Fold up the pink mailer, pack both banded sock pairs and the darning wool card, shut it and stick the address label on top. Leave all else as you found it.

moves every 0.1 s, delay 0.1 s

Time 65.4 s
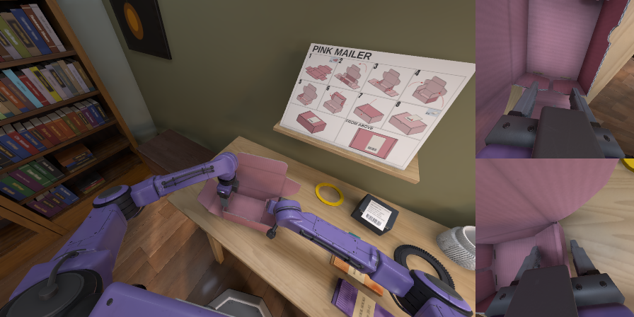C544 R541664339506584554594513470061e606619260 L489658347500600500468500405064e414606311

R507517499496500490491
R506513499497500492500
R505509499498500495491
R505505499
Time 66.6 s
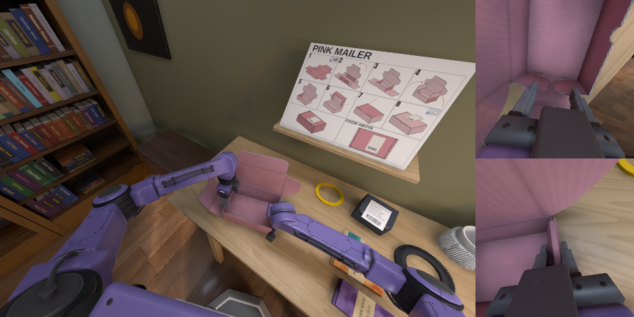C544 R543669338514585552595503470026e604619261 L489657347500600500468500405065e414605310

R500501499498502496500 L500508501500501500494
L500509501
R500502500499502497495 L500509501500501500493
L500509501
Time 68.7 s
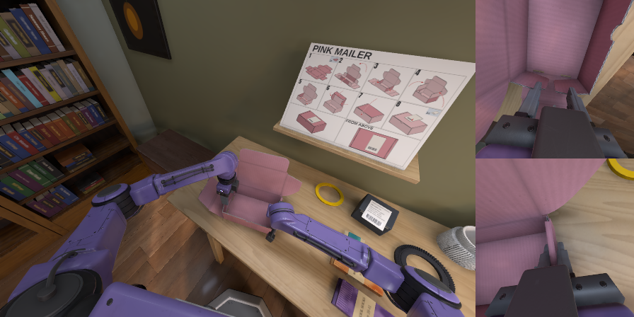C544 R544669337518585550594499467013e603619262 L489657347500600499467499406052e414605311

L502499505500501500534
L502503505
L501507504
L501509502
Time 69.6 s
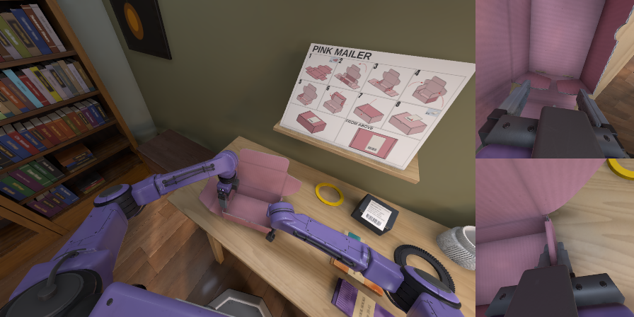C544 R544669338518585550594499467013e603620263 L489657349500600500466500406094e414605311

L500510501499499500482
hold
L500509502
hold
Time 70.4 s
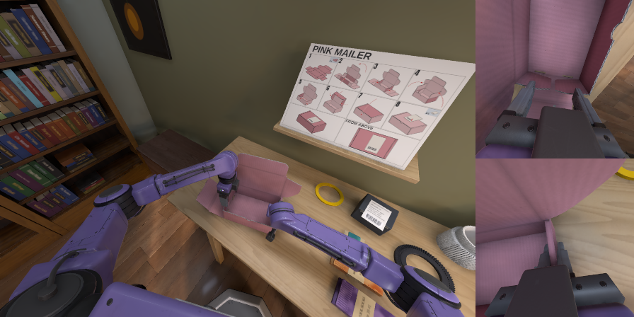C544 R544669338518585550594499467013e603620263 L489658349500600500466500406076e415605311

R498520500
R498524500e495508496
R499525500
R499523501
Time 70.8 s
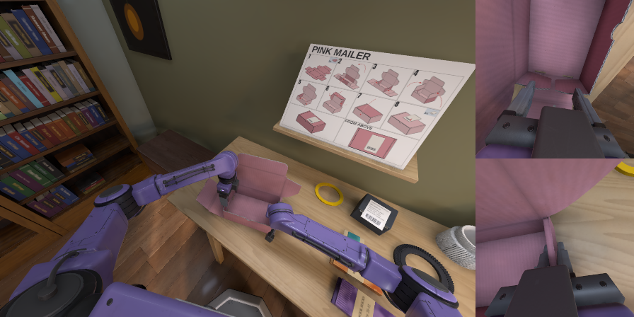C544 R544671338518585550594499467014e603620263 L489658350500600500466500406076e415605312

R499521501
hold
R499519502
R499519502501500499500
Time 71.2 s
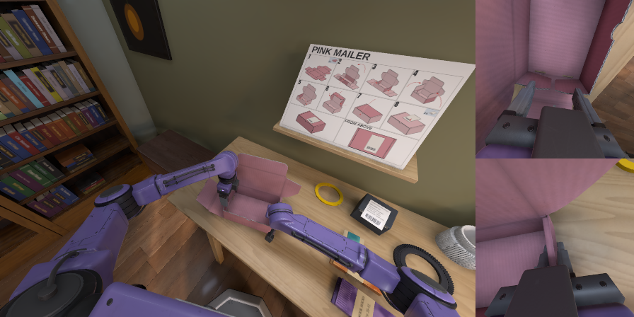C544 R544672338518585549594500466014e602621263 L489658350500600500466500406076e415606312

hold
hold
R500503504499500500500 L500503504499500500500
hold
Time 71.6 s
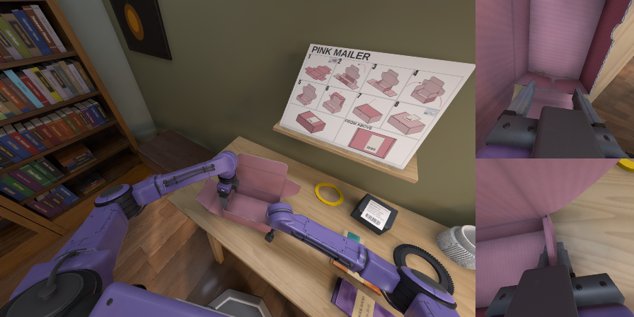C544 R544672338518586549594499466013e602621263 L489658350500600500466500406076e415606312

R500502504
hold
hold
R500503502501500500500
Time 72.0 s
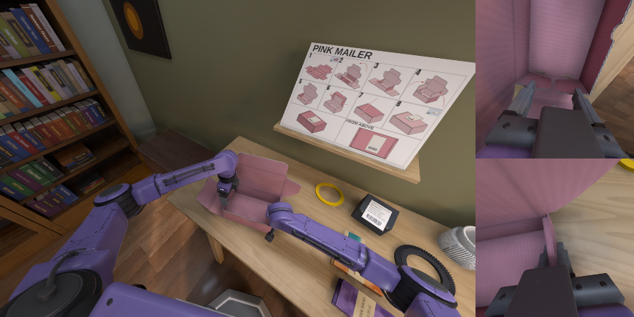C544 R544672337518586548594499466013e602620262 L489658349500600500466500406076e415605311

R501510501502500500500 L500506500
R502517500503500500500 L501509499500500500500
R501518500 L501510499500499500500
R501519500503500499500
hold
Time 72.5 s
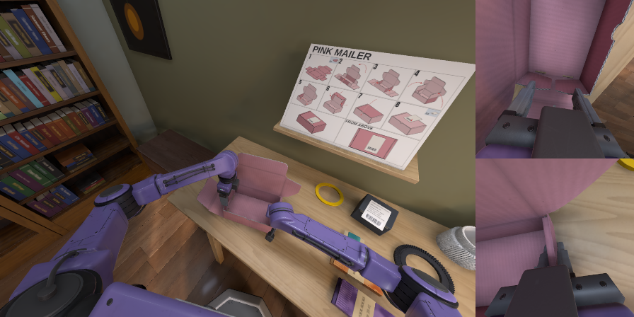C544 R544673338517586548594500466013e603620263 L489658350500600500466500406075e415605312

hold
hold
hold
hold
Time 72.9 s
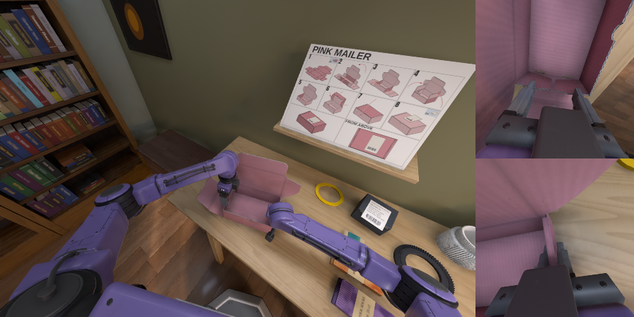C544 R544673338517586548594500466013e603620263 L489658350500600500466500406075e415605312

R501513501503500499507
R501509502e499505496 L501508499
R501507503 L501500499
L499489499500497500492
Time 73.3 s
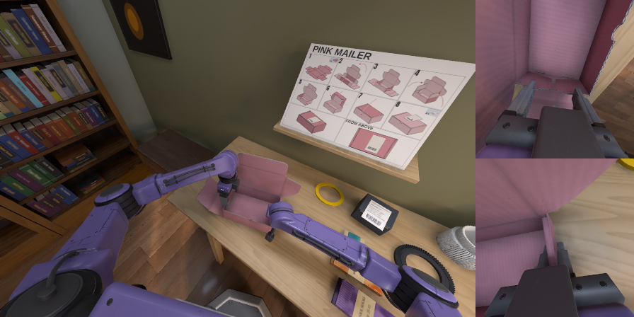C544 R544672338517586548594500466014e603620263 L489658350500600500466500406075e415605312

L492472499500482500500e490485502
L482457501500465500492e481474502
L473452504499451499500e474469499
L466456508498445497495e468469494
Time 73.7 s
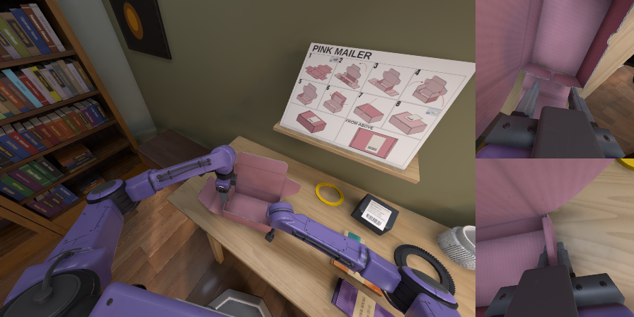C544 R544672338517586548594500467014e602620262 L486649349500600500488500401059e412601312

L458469515495444492500e461476485
L451483522492444486495e455484475
L445494529491445482500e454489469
L442501533491446480495e456493465
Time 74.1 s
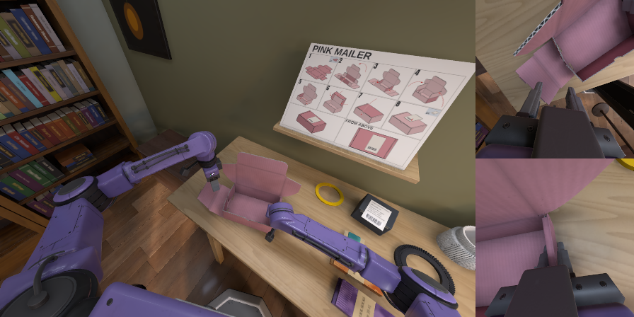C544 R544672338517586548594501467014e602620262 L473639353510599497547493412049e400593308

L442504535491446480500e461493465
L445508535491448479506e466493466
L458521531491458474500e474499470
L473536526492470468513e483510475
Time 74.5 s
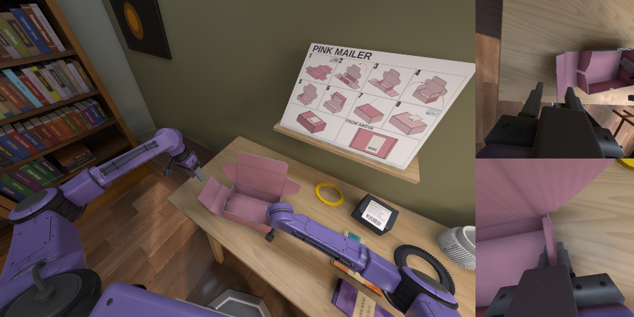C544 R544672337517586548594500467014e603620262 L455641363534594500583470454050e388591297

L487551521494482463500e493519483
L495557518497488463500e502525491
L498545514499492472500
L499528509
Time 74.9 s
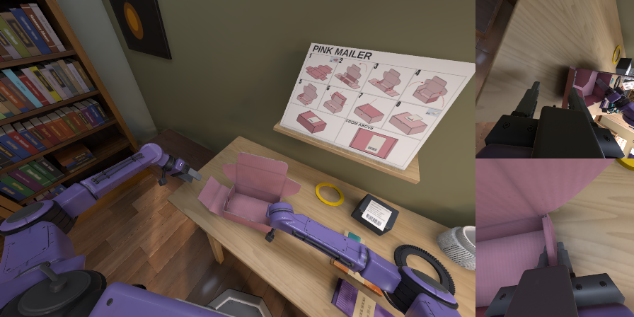C544 R544672337517586548594500467014e603620262 L450655370567574504573436475059e384595291

hold
hold
hold
hold
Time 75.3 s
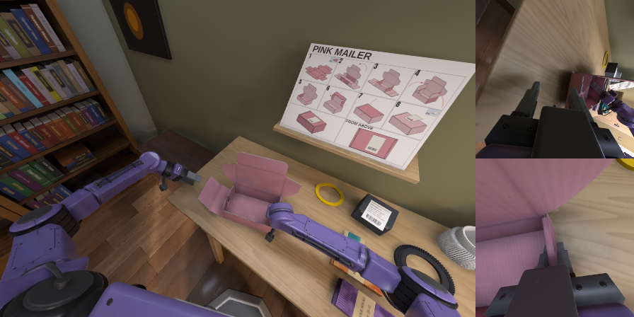C544 R544673338517586548594500467014e603620262 L450660371573568507567430476059e385599291

hold
hold
L502501500
hold
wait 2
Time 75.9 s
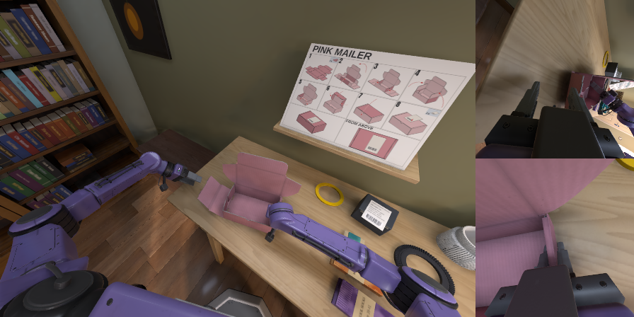C544 R544672338517586548594500467014e603621262 L450660371573568507567430476059e385599291

hold
L513505495501499501500
L526508490502498502500
L536507486502498501500
L537502487501498499500
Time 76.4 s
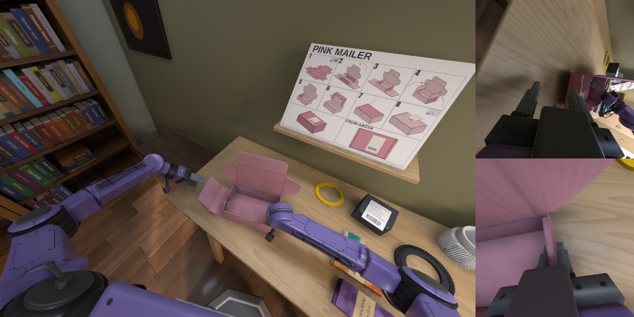C544 R544672338517586548594500467014e603621262 L455661369572569509568431476059e385598291

L535496489
L531492490500499497503e500503498
L529492491501498496500
L527494491501497496500
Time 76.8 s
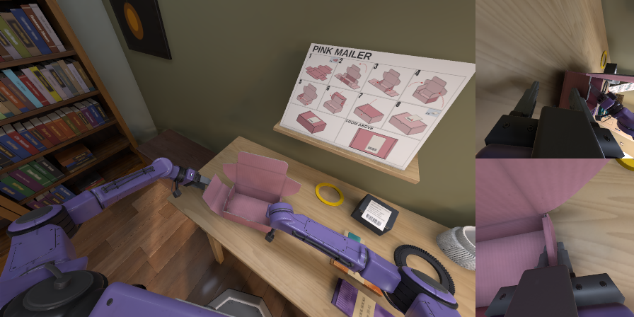C544 R544672338517586548594500467014e603621262 L466660365573567510568430477062e385598290

L529499491501497495500
L532505490501497494500
L534507489501497494500
L532505490502497496500
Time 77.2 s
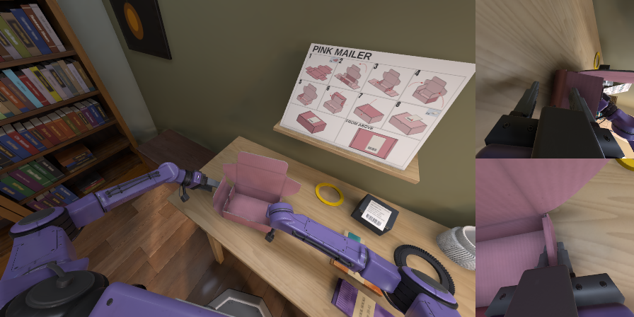C544 R544672338517586548594500467014e603620262 L475659362577563514564427478062e385600290

L530502491503497499500
L527501491504497502497
L524499492505497506500e503499505
L523498492507497510500
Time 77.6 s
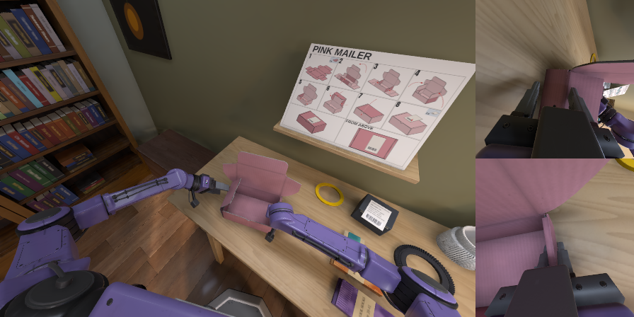C544 R544672338517586548594500467014e603621262 L485659359577561519564426478059e386601291

L523496492509497515500
L527496491510498518503
L529498491511498522500
L526499494513498525500
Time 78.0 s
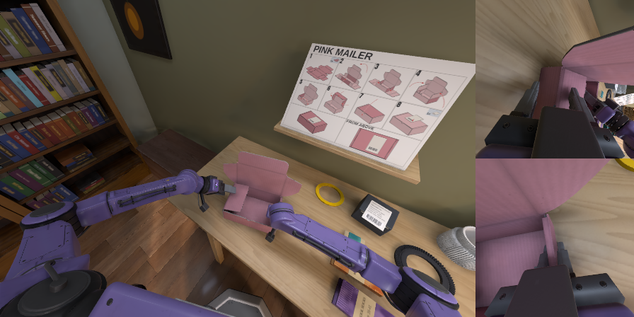C544 R544672338517586548594500467014e603620262 L492658355566570527575439474061e388599294

L518507497515497530500e529514522
L512514499517497533500e536518523
L506518502515498531500e534518519
L501519503512499525500
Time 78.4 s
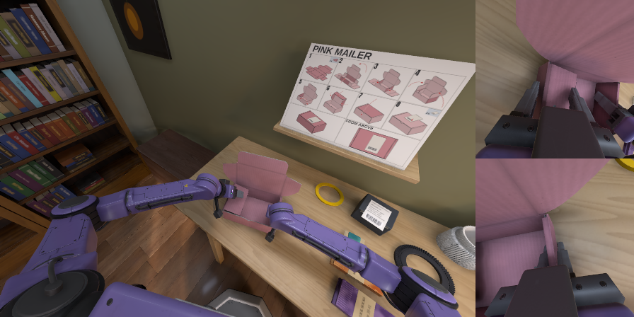C544 R544672338517586548594500467014e603621262 L497660353541582540590470468061e396603300

L497521504507499517500
L494522505504499512491
L493519505504500510500
L492517504504500510490
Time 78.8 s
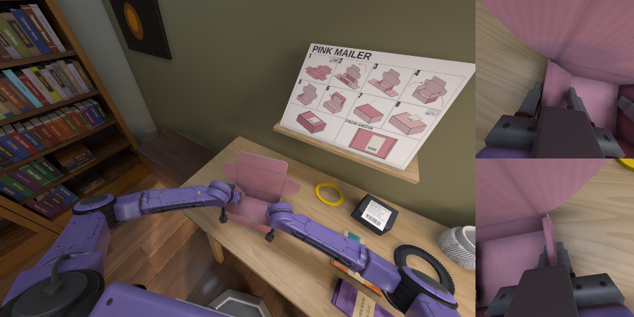C544 R544673338517586548594500467014e603621262 L496666354525584547594491468052e403607304

L494513503503500508500
L494509503501500505491
L494506503
L495504503500500501490
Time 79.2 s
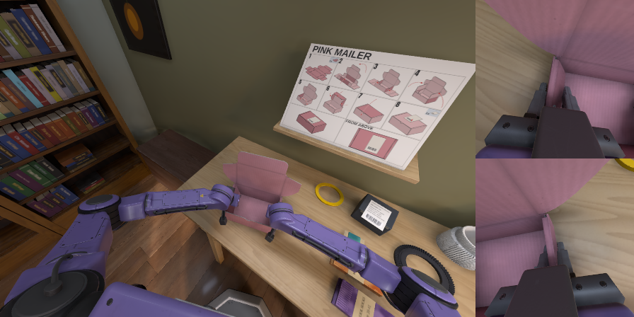C544 R544673338517586548594500467014e603621262 L494670355518585550594499467034e405608305

L494502504
L494502504500500501490
L495503504500499502490
L497503503500499503490
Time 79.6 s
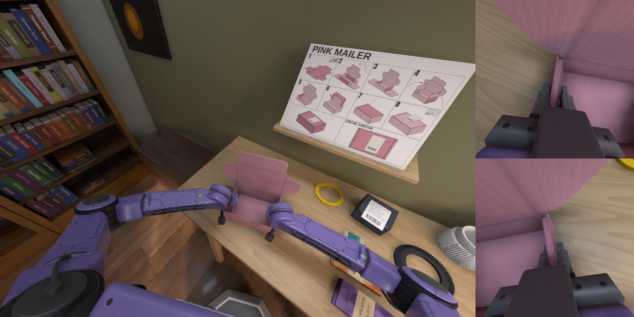C544 R544673338517586549594500467014e602621262 L493670355520584550594498467022e404607304

L497503503500499503490
L499504502500500503491
L499504502500500502491
L500504502500500502492
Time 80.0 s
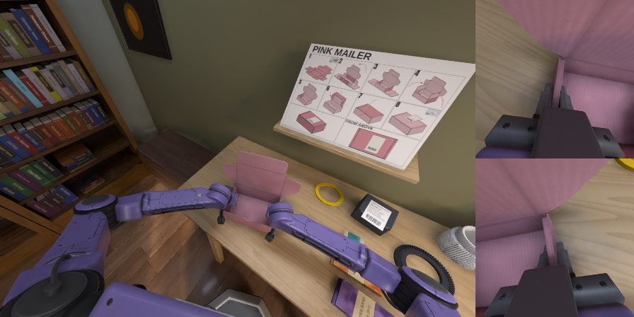C544 R544673338517586549594500467014e603621262 L493670355519585550594498467016e403607304

hold
hold
hold
hold
L500503502500500502510
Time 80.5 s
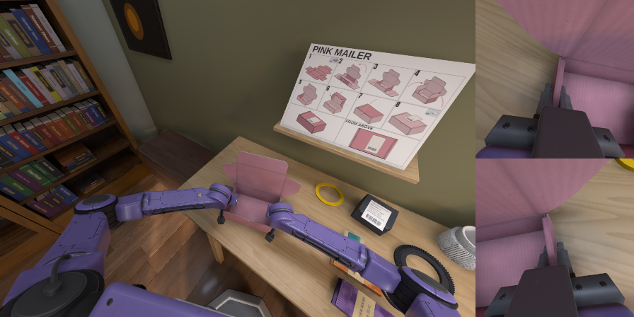C544 R544673338517586548594500467014e603621262 L492670355518585550595499467015e404607304

L501503501500500501503
L502503501500500501493
L501500501500500501488
L500500501
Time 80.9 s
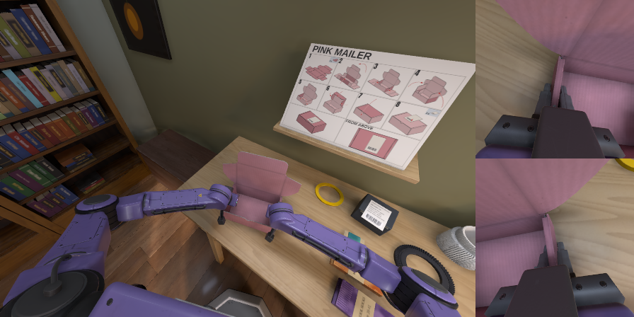C544 R544672338517586549594500467014e603621262 L492670355518585550595499467017e404607304

L500500501500500501492
L500500502500500501492
L500501501500500500492
hold
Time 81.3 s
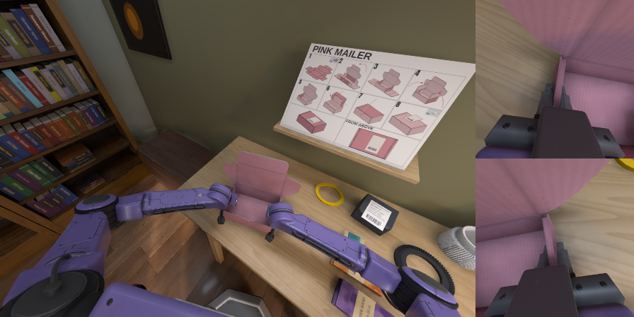C544 R544672338517586549594500467014e603620262 L492670355517585550595500468013e404607304

hold
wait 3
L502507501500500500505
L501513501e503507498
L501518501e503509497
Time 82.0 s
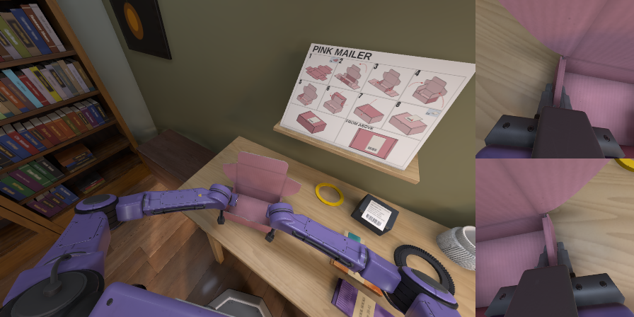C544 R544672338517586549594500467014e603621262 L492670355517585550595500468013e404607304

L501522501
L501524501
L501524501
hold
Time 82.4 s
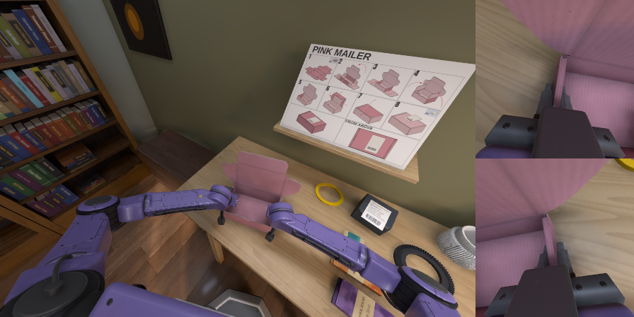C544 R544673338517586549594500467014e603621263 L492672356517585550595500467015e404608305

R501508502
R501503503499500500500 L501502503500500500500
hold
L501502504
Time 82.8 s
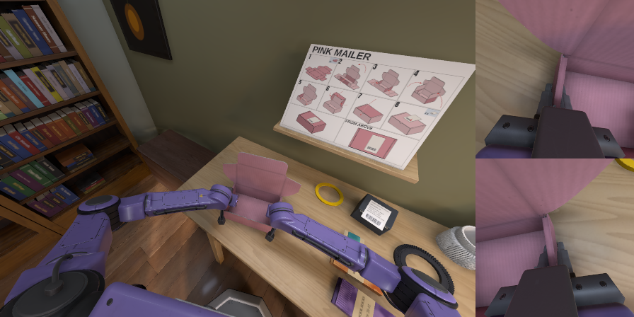C544 R544672338517586548594501467014e603620263 L492672356517585549595500468014e405608305

hold
R501502503501500500500
R501503502 L501504502
R500505502503500499500 L501511502
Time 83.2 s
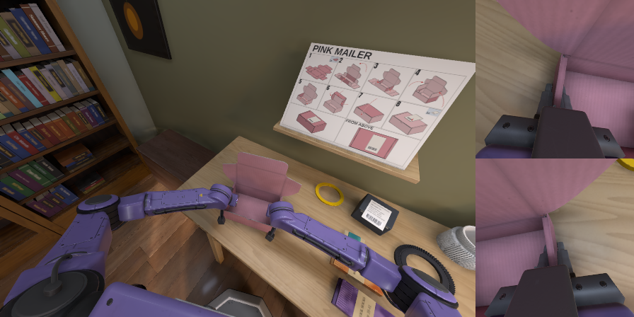C544 R544672338517586548594500467014e603620262 L492672356517586549595500467014e405608304

R500507502504500498500 L500517502502500499500
L500519502
hold
L500519502
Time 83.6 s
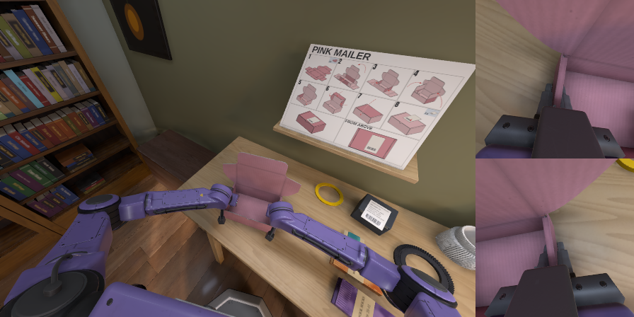C544 R544673339517586548594500467014e602620264 L492672357517585549595500467014e405608306

hold
R500502503499500500500 L500503503499500500500
hold
hold
L501502503500500500500
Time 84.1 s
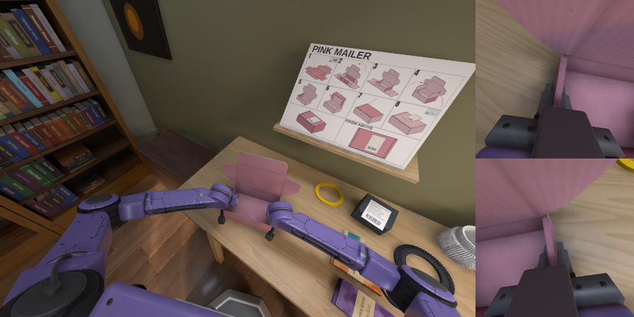C544 R544672338517586548594500467014e602620263 L492672356517586549595500467014e405607305

hold
R501502502501500500512 L501502503501500500513
R500500502503500500500 L501501504502501499500
R501500502504500499500 L501500504
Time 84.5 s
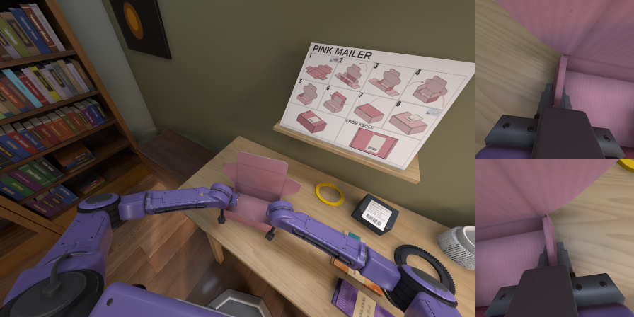C544 R544672338517586547594500467025e602620263 L492672356517586548595500467015e405607305

hold
hold
R500502501
L500502502501500500500
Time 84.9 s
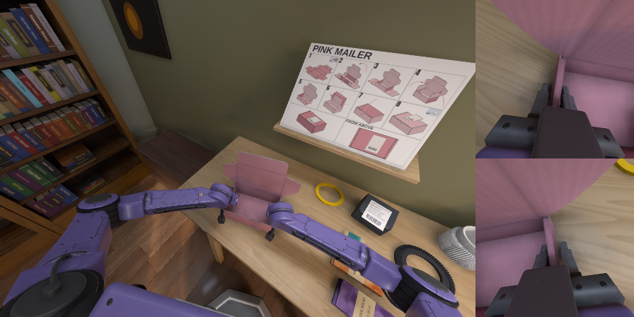C544 R544672338517585550594500467026e603620262 L492671356518585550594500466027e405607305

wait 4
R500500501 L499501502
R500494501e499493499 L499494502e500494498
R500485501e500483499 L499485502e500485499
R500474501e500475499 L500475501e500476499
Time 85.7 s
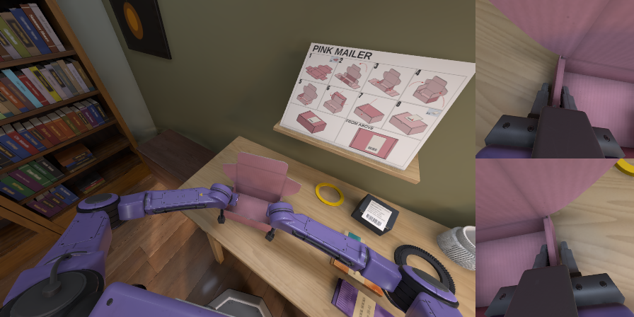C544 R544672338517585550594500467026e603620262 L492671356518585550594500466027e404607304

R500468499e501471500 L500468500e500471500
R500466499e501470500 L500467499e499470500
R500471499e500471500 L500471500e500471500
R500479500e499475499 L500479500e501476500
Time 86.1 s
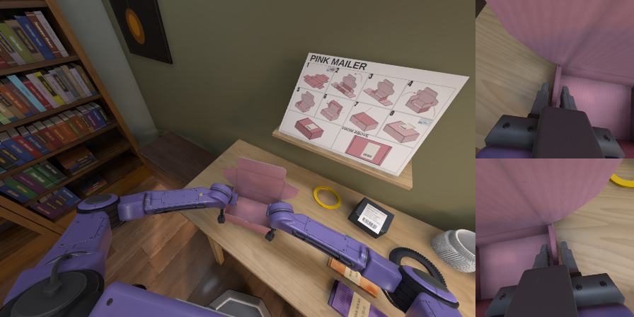C544 R544671338518585550594500467026e603620262 L492671357518585550594500466027e404607304

hold
R500496500
hold
hold
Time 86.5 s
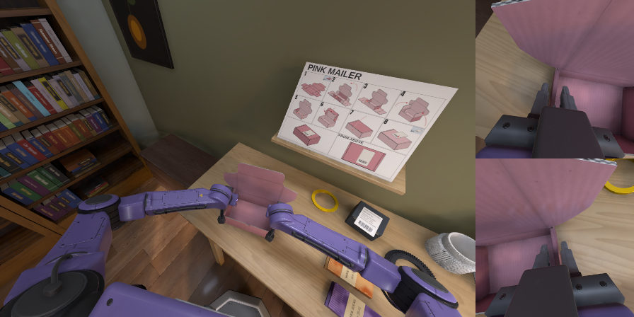C544 R544672338518585550594500467026e603620262 L492672357518585550594500466027e405608304

R497491493 L497491492
R497482484499498500509 L492483485498499500503
R505471473495491501500 L476478488492499502500
R517465467491483501509e536477479 L461478495486499505503
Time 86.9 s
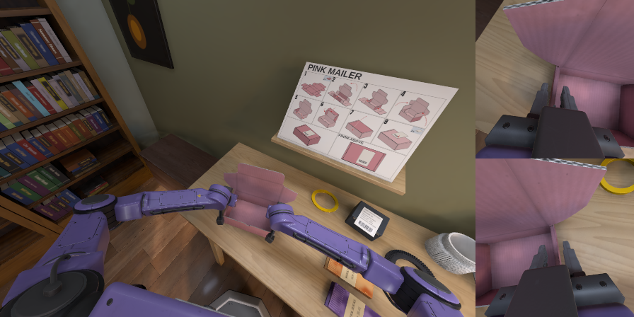C544 R544669335517585550595500468035e603620261 L491669354518585549594500467030e403606303

R529469463488477501500e545470469 L449479504480500507500e476473494
R535478462487474502509e546466462 L444480507477500508500e478474494
R539490463486472502500e543465457 L442480508476500508500e482476495
R542499464486472502508e538465455 L441479508476500508504e486477497
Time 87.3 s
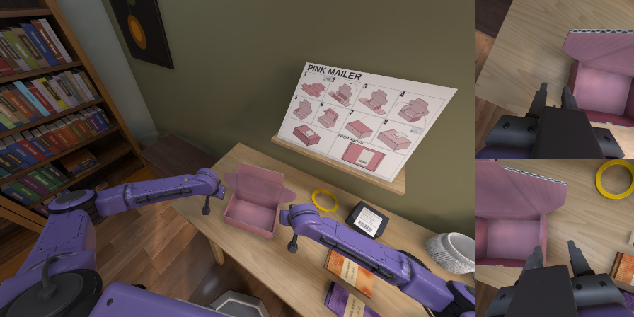C544 R552660324505591542600499491051e616612253 L475663355511594531595500467031e396599302

R547504465486472502500e533464454 L441478508475500508500e490479499
R551506464486472502508e528463453 L444479507476500508500e495483501
R555507460486472502500e524461451 L459484505482500506500
R557507454486472502509e519459451 L477490503
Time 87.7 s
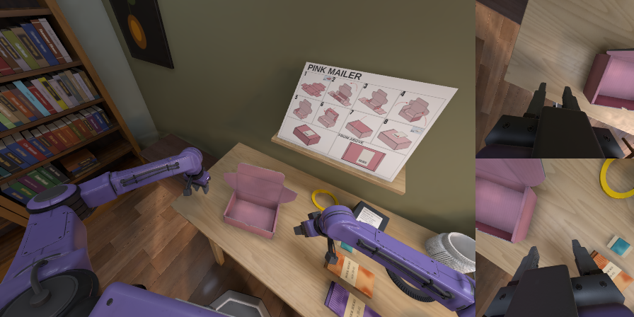C544 R567661313492596527598502522067e627601239 L457657357502600506595500468035e392592301

R558508444486472502500e515456448
R556507434486472502508
R551507423486472502500
R544507414486472502509
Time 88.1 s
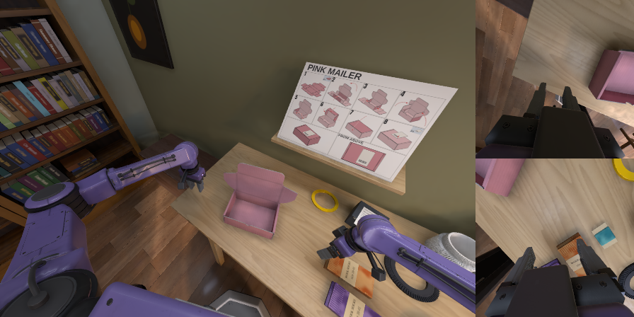C544 R585664295485598509586509550084e632587223 L453655357500600500595500467035e391590301

R535510409486472502500
R526515409487474501500
R513528424494480495500e493470476
R501538445502488490500
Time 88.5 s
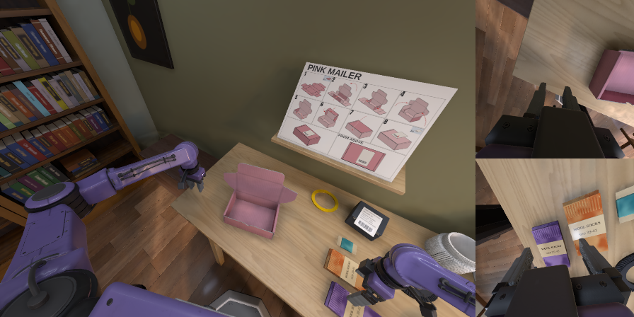C544 R596668268484598491568518571093e632572207 L453655357500600500595500467035e392590301

R495533468505494491500
R495519485
hold
hold
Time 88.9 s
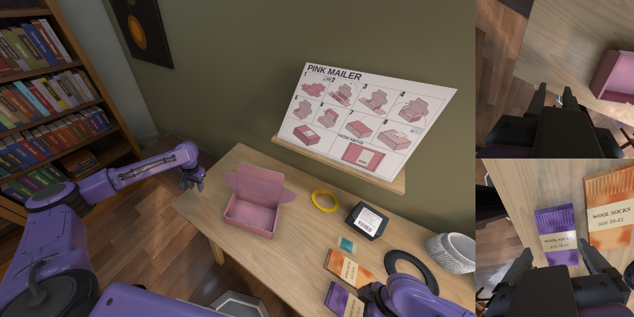C544 R595677257493600493563510577093e631569205 L453655357500600500595500467035e392590301

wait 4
L499500500
R501499499 L498499499
hold
hold
